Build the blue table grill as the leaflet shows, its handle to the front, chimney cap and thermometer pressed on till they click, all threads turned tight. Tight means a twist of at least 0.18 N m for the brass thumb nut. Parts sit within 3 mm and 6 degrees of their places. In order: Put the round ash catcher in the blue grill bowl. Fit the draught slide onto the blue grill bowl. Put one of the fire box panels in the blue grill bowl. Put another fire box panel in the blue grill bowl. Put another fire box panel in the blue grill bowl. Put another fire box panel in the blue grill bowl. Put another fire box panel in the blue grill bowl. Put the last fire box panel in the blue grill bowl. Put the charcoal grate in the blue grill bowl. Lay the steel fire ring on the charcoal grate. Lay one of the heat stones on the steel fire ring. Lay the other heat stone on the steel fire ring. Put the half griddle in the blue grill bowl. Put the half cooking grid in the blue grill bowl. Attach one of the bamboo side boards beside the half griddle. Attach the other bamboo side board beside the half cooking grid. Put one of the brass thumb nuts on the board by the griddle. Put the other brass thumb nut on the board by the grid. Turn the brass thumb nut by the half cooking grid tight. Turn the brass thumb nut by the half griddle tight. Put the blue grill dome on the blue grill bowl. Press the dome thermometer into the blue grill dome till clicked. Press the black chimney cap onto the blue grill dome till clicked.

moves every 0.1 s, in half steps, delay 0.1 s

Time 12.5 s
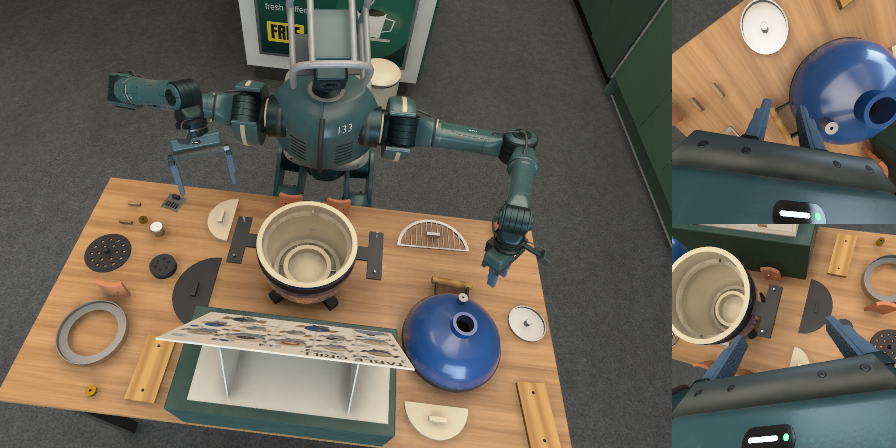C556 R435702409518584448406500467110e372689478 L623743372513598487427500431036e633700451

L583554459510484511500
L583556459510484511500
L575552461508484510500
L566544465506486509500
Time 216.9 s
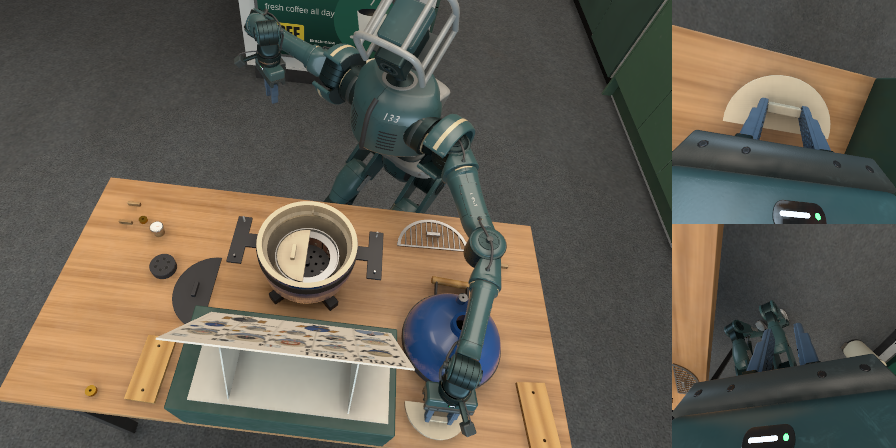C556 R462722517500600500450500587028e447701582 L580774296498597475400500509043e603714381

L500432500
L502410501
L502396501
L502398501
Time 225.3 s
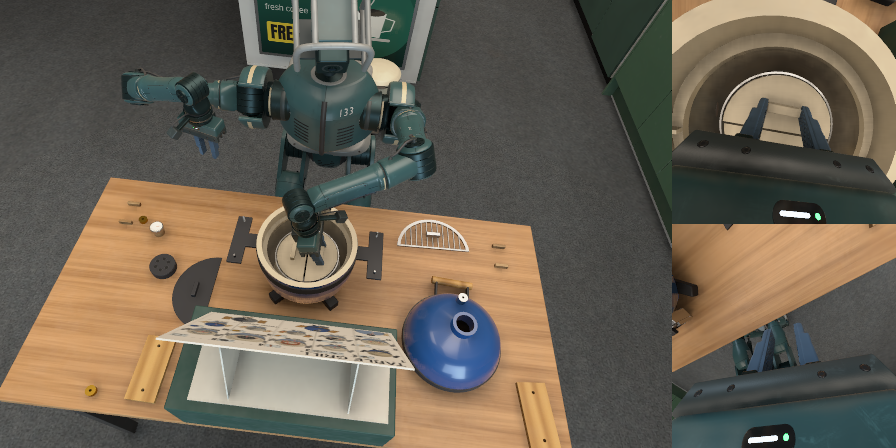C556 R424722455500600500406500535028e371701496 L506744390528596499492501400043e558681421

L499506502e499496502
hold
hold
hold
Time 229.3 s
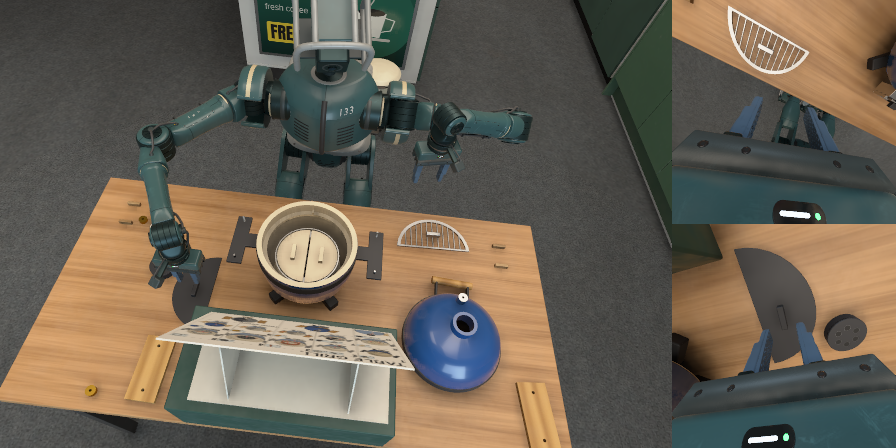C556 R416762377500600500400500509034e393708449 L576722440499600501401500484058e636699472

R500510500
R501522498
R503538499501502498500
R503550502
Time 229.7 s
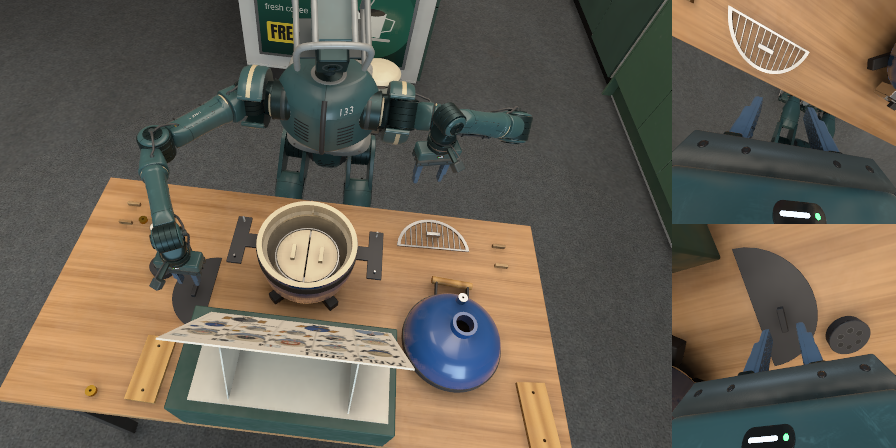C556 R416767377500600500400500509034e393710449 L576722440500600501401500484058e635699472

R502552501
R500548500
R501534498
R500520500
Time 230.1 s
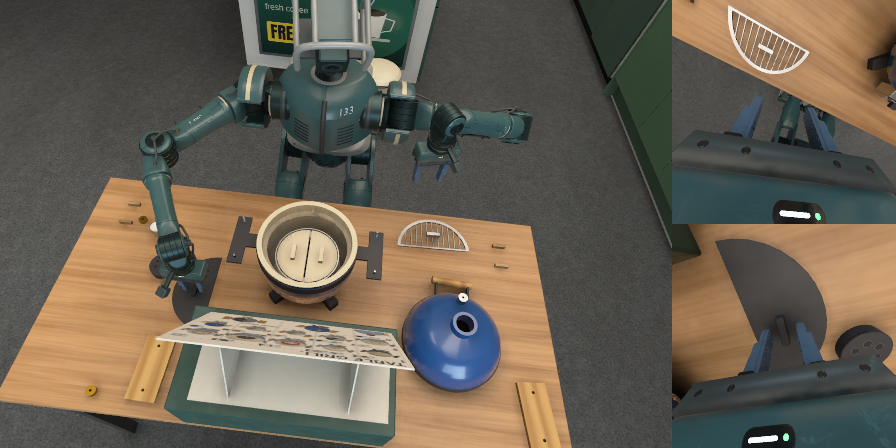C556 R416777377500600500400500509034e393714449 L576722440500600501401500484058e635699472

R500510500
hold
R500500500
R500500500500502500466
hold
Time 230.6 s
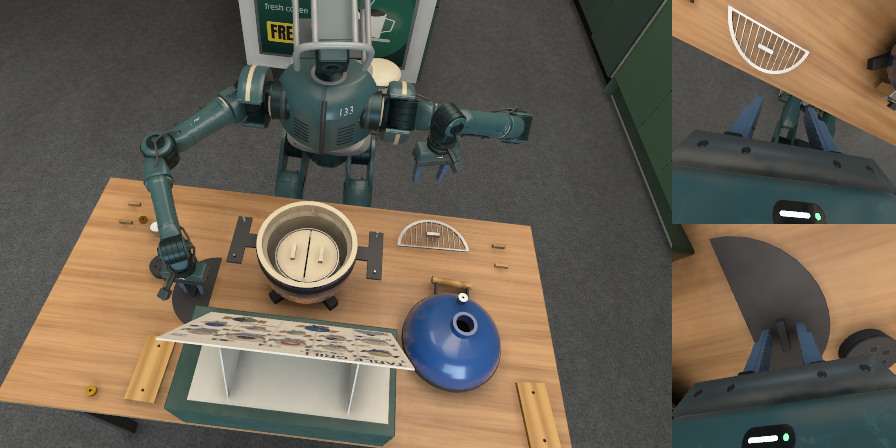C556 R416778377500600500400500509034e393714449 L576722440500600501401500484058e635699472

R500500500500500500500
hold
hold
hold
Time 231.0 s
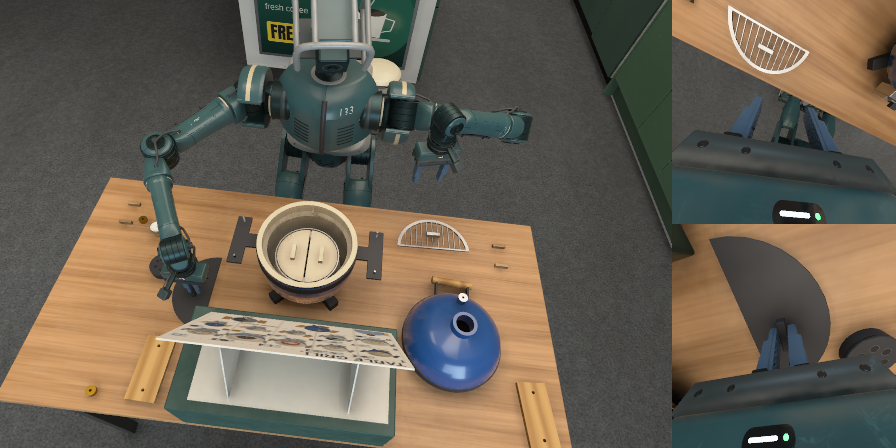C556 R416778377500600500400500510012e393714448 L576722440500600501401500484058e635699472

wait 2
R500494500
R499486502
R499470502
R501450498
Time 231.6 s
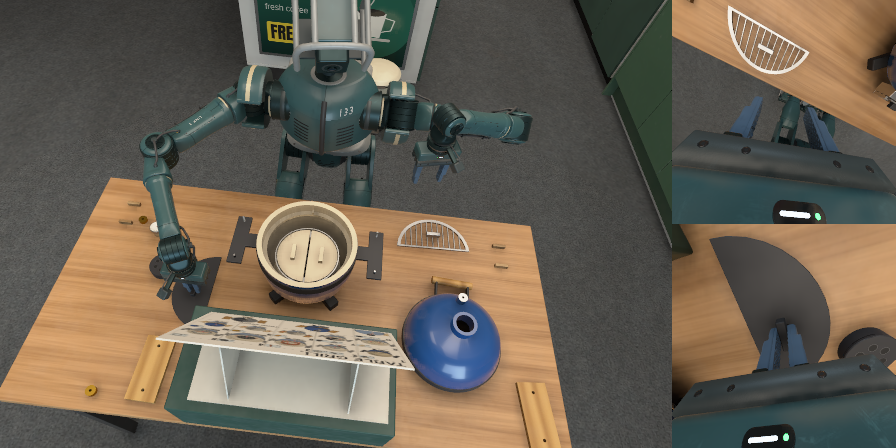C556 R416777378500600501401500510012e393714449 L576722440500600501401500484058e635699472

R503424499
R502404501
R500386500
R502378501
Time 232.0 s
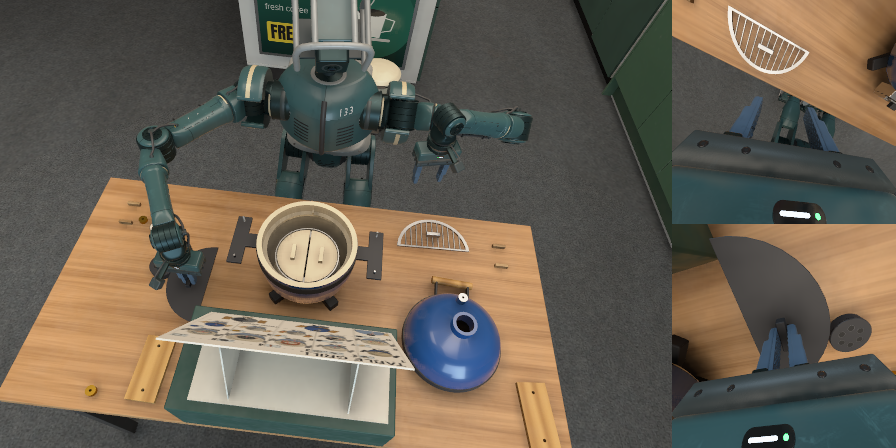C556 R416761378500600500401500510012e393709449 L576722440500600501401500484058e635699472

R506378501
R514382504
R536396510
R562412514
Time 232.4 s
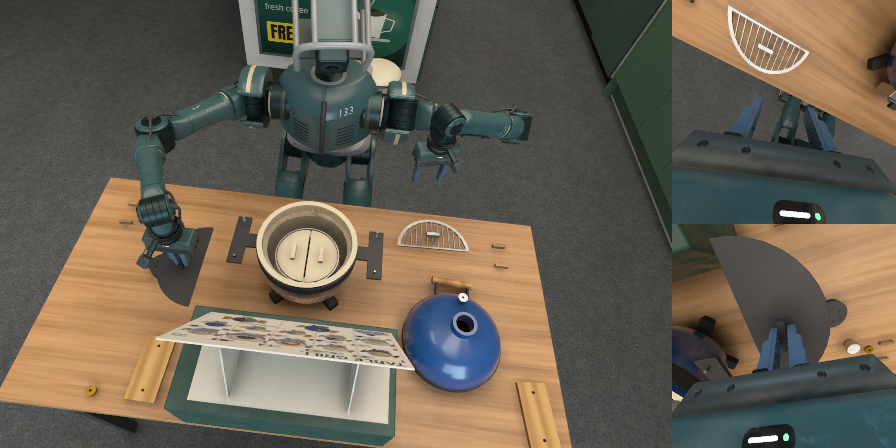C556 R418735378501600500401501510012e395698448 L576722440500600501401500484058e635699472

R586436519e528462489
R605452524e531462488
R616466525e537462485
R617476526500498500500e542470481
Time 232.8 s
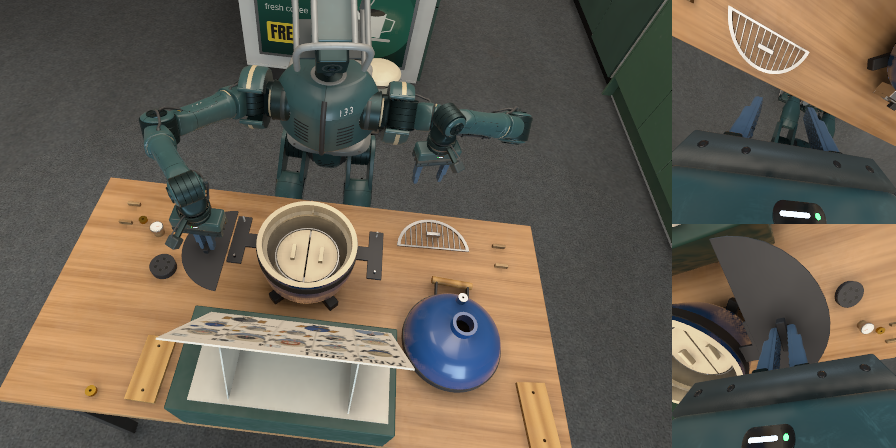C556 R438723382500600500401500510012e401690445 L576722440500600501401500484058e635699472

R619482527e549478476
R620484526e555482475
R617488526e560482473
R607492525e558486477
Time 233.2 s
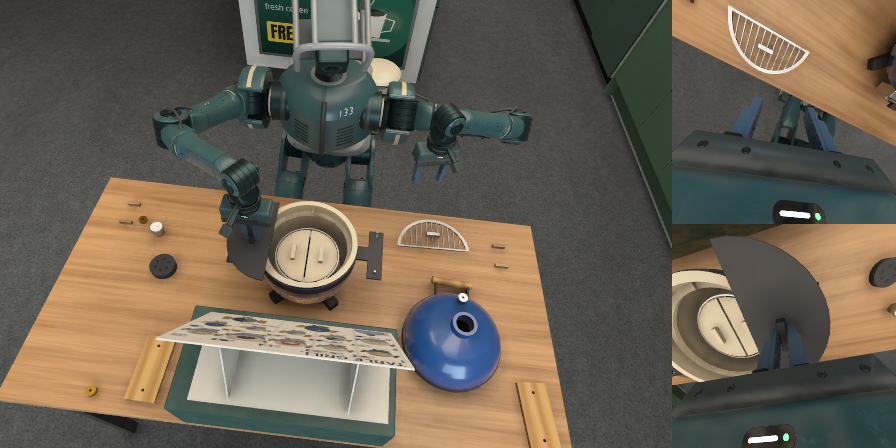C556 R465720388500600500400500510012e412685440 L576722440500600501401500484058e635699472

R583504517e545494483
R560514513
R529520506500500500500
R508516502
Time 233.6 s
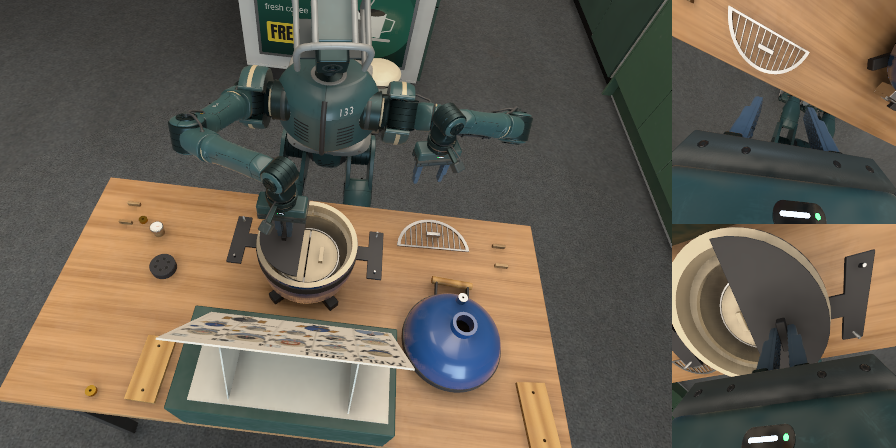C556 R482723391500600500400500509012e422683436 L576722440500600501401500484058e635699472

R500506500
hold
hold
hold
hold
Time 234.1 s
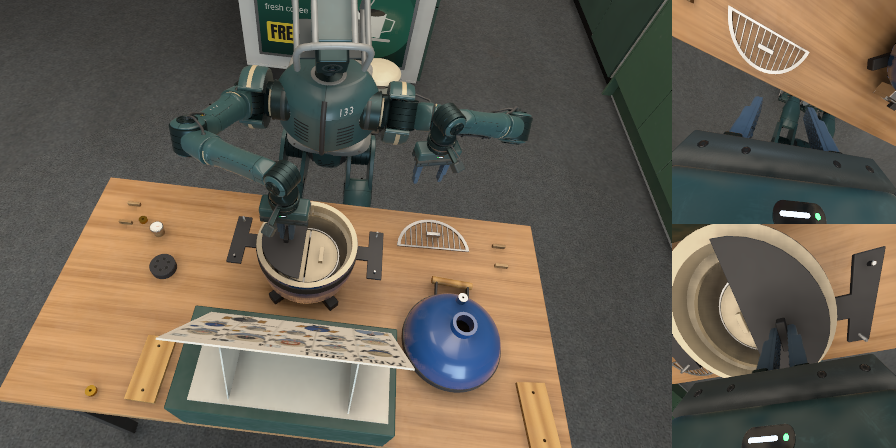C556 R482725391500600500400500510012e423685435 L576722440500600501401500484058e635699472

R501498503
R501502503
R502504501
R502504501501500503500
R501504503
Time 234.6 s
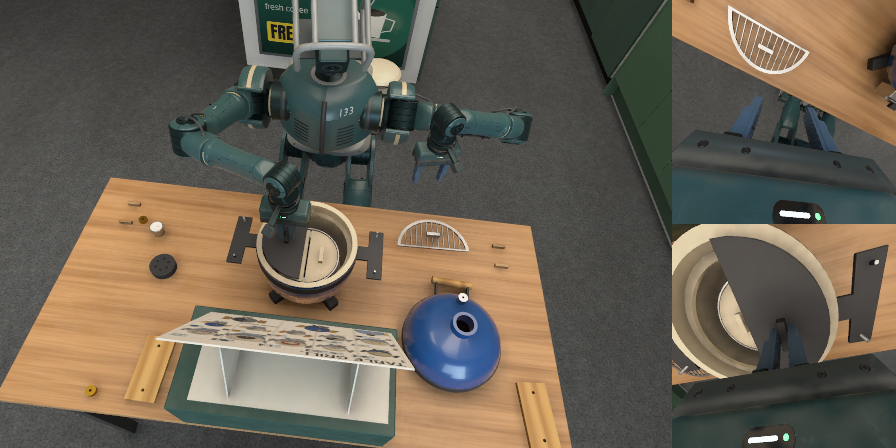C556 R482726391500600500400500510012e423685435 L576722440500600501401500484058e635699472

R501504503
R500504500
R500504500
R500506500
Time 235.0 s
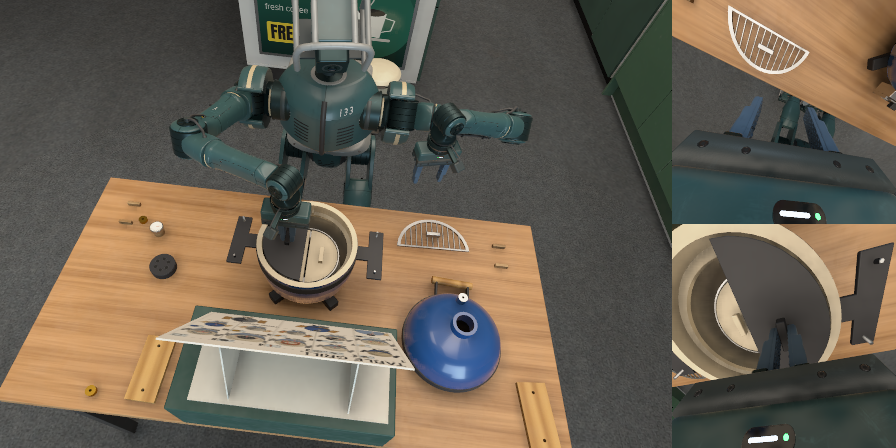C556 R482728392499600500400499509012e423686435 L576722440500600501401500484058e635699472

R499506502
R499504502
R502504501
R502506501
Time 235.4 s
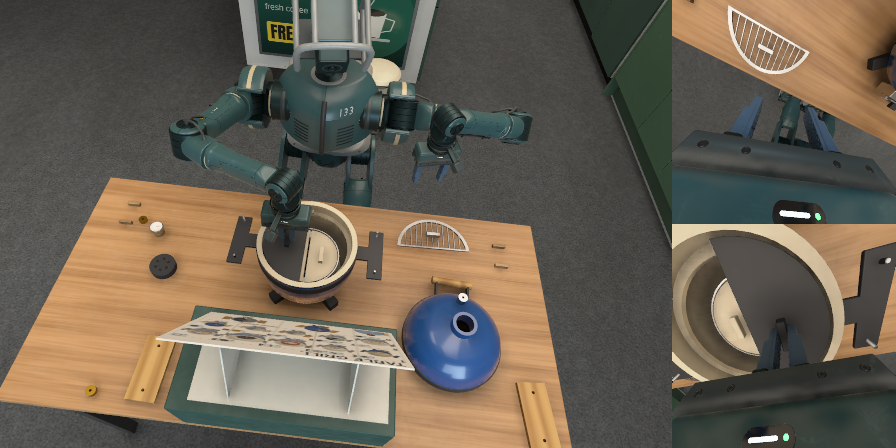C556 R482731392499600500400499510012e422688434 L576722440500600501401500484058e635699472

R500506500
R500504500
R502504501
R501506503
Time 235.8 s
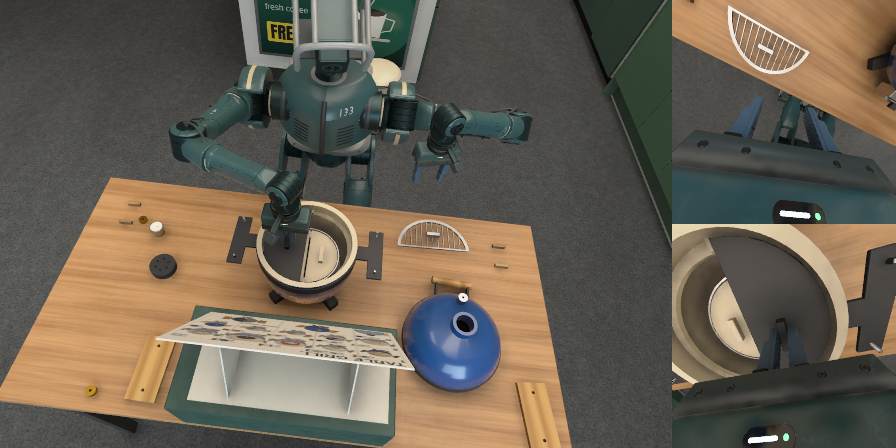C556 R482733391499600500400499510012e422689434 L576722440500600501401500484058e635699472

R499506502
R500502500
hold
hold
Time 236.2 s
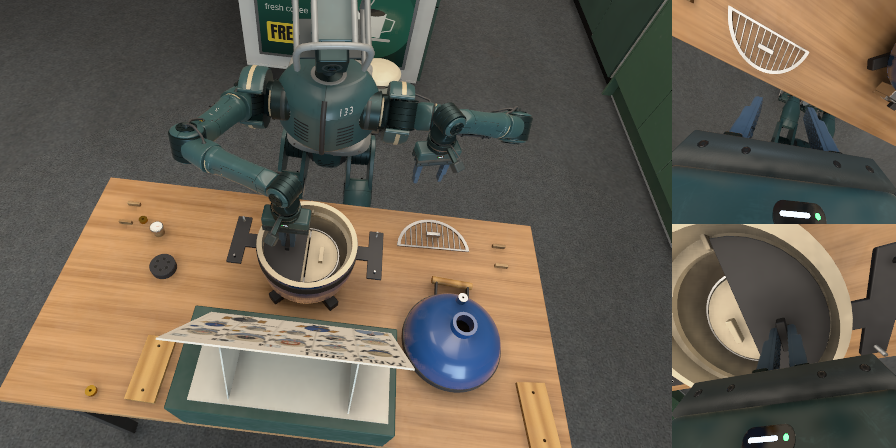C556 R482735392500600500400500509012e421689434 L576722440500600501401500484058e635699472

R500496500500500500500
hold
hold
hold
R500494500
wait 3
R500500500500500500516
hold
L500500500
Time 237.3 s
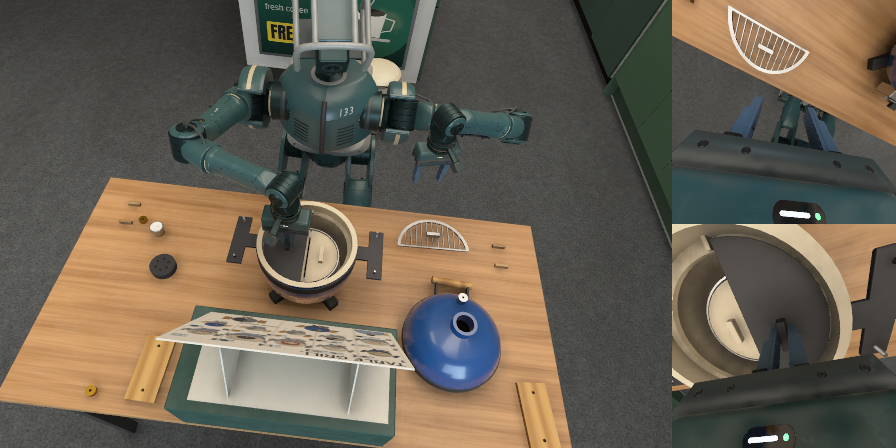C556 R482735391500600500400500509021e421689434 L576722440500600501401500484058e635699472

hold
hold
hold
R499496502 L504508498500492500476
R499488502 L509520496500480500500
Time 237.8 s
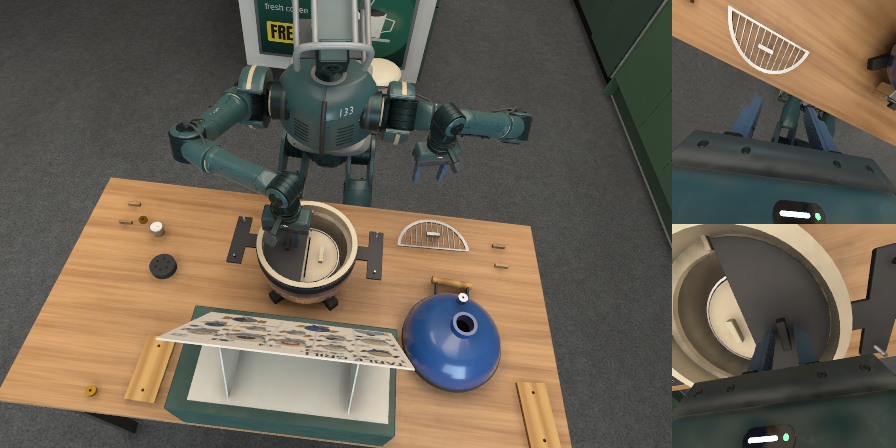C556 R482735392500600500400500509028e421689434 L576722440500600501401500483058e635699472

R499472502 L517536491500464500500
R498458503 L522550487500450500500
R486456515500502500500 L527560486500442500500
R470464534500504500500 L530568485500436500500
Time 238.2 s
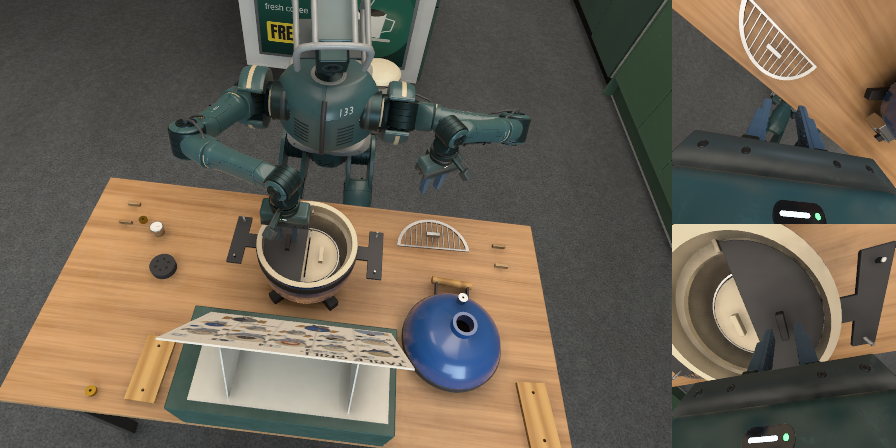C556 R481727393500600500401500510028e421686436 L581733438500600501414500449034e638705478

R448476555500506500500 L529568483498432499500
R432488571500510500500 L529568483498432499500
R423496582502510501500 L531568484499432502500
R420498587502510501500e411502566 L531566484499434502500
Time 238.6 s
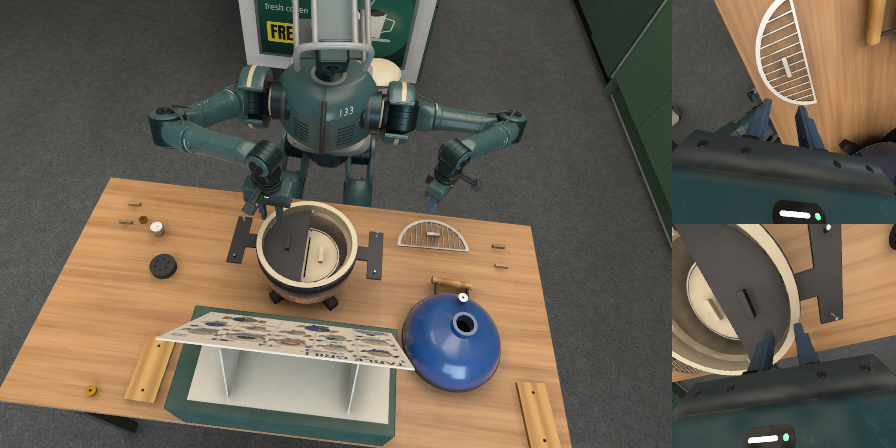C556 R469723405500600500401500515028e409685442 L587747435500600501446501416034e639710484

R417498590500510500500 L528562484498438499500
R417500588502510501500 L523554488498446499500
R416500589502512501500 L518540490500460500500
R418500589502512501500 L511524493500476500500
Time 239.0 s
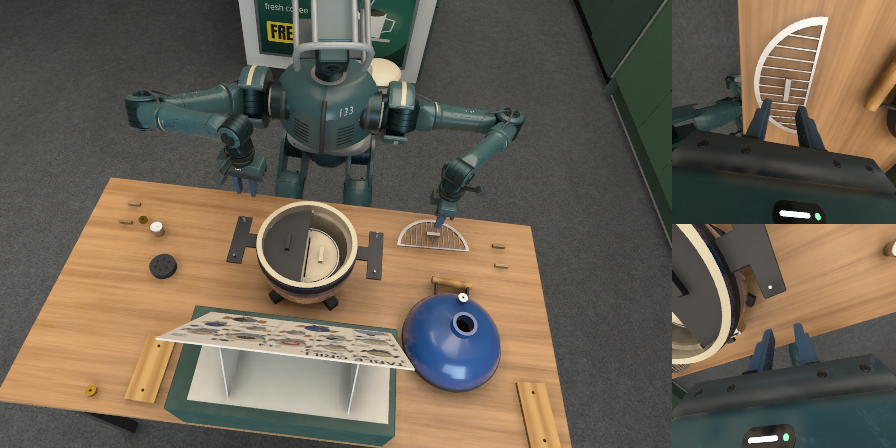C556 R449723427500600499403500524028e386688462 L593761432500600500490500401034e639713490

R417500588502510501500 L505510499498488499500
R417498588502510501500
R423498585502510501500 L500500500
R432500574503510499500
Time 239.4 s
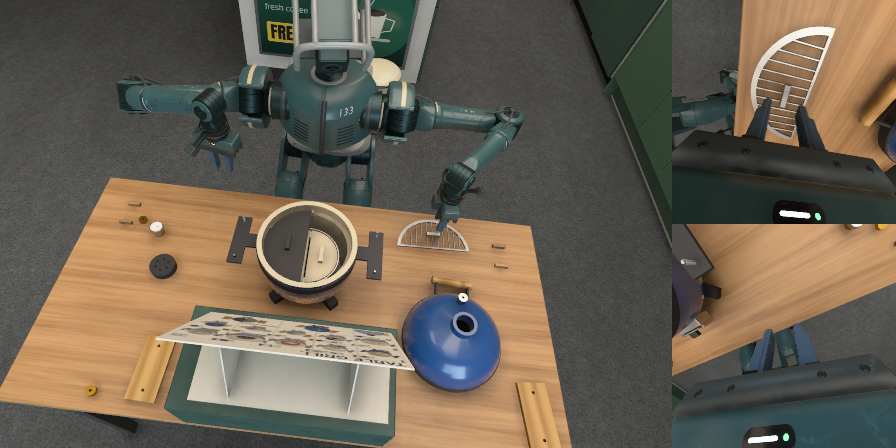C556 R434722444500600499405500531028e376694479 L594762431500600500495500400034e639713491

R448500555
R468500534502504501500
R485500517
hold
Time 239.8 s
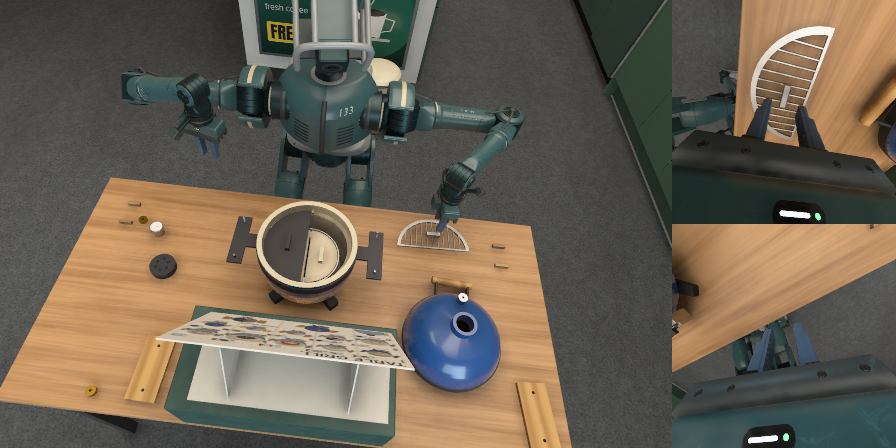C556 R424722455500600500406500535028e371701495 L594762431500600500495500400034e639713491

R500500500500500500500
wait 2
L498510499
L497522498
L496536500502502501500e497508498
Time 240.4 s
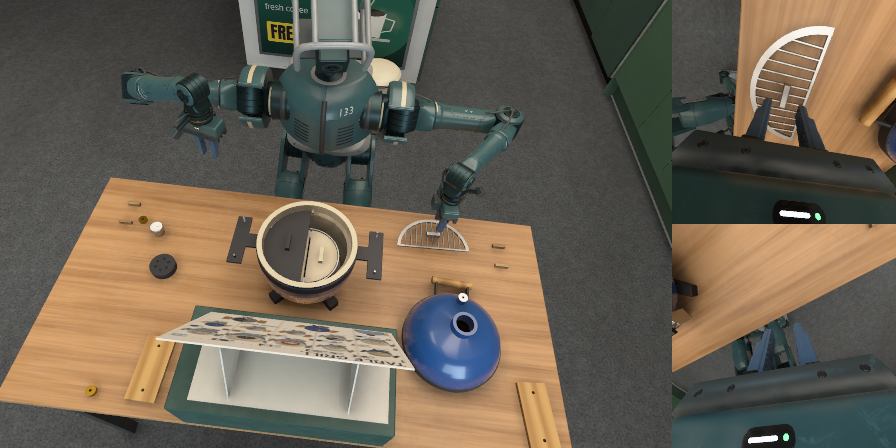C556 R424722455500600500406500535028e371701496 L594763431500600500495500400034e639713490

L496546500
L497546498
L500544500
L500532500
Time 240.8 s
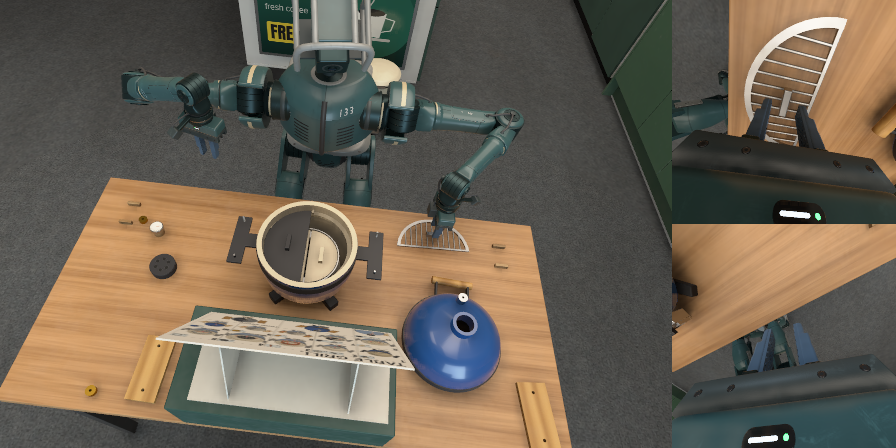C556 R424722455500600500406500535028e371701496 L593773431500600500494500400034e639714489

L500520500
L500510500
hold
hold
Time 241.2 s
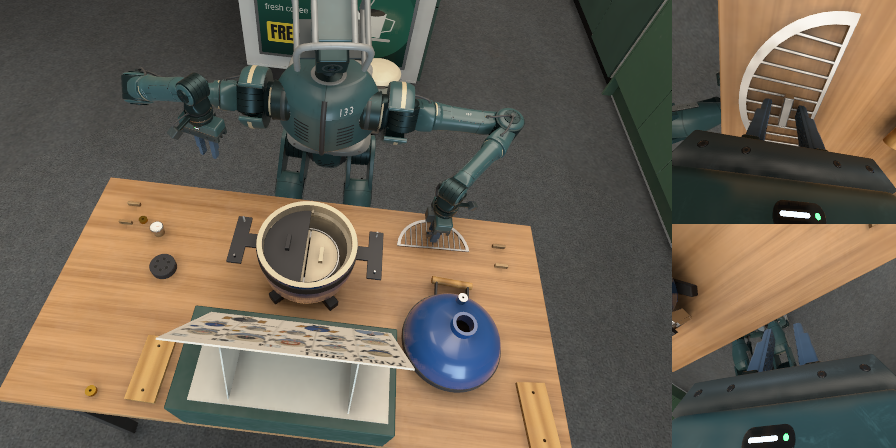C556 R424722455500600500406500535028e371701496 L593777431500600500494500400034e639714489

L500500500500500500466
hold
hold
hold
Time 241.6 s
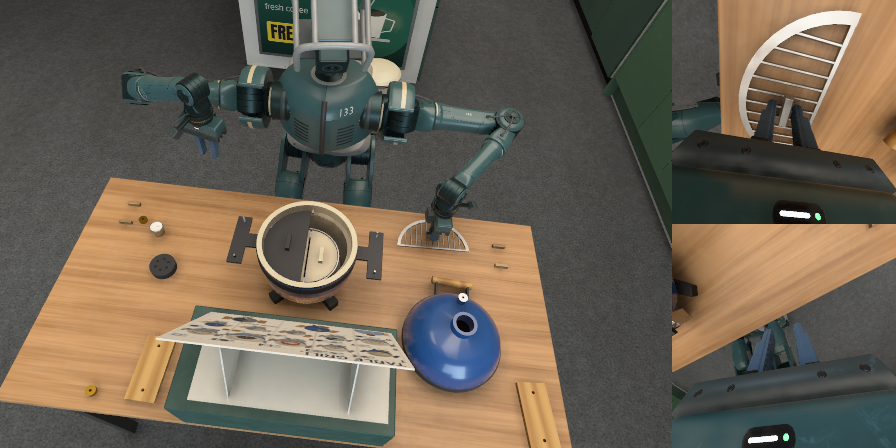C556 R424722455500600500406500535028e371701496 L593777431500600500494500400017e639714489

hold
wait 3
L500494500
L500488500
L498476499
